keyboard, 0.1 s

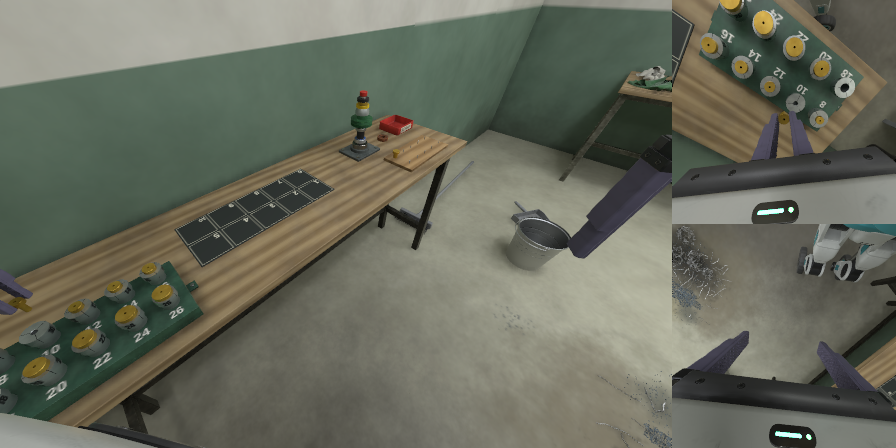R 360 223 181, 0 100 0, -98 0 21, 128. L -586 413 226, 0 100 0, -5 0 -100, 20. Base. Camera 549, 0 70 72, 100 0 0

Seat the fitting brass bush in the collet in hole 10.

L> x20 B -4 0 0.3
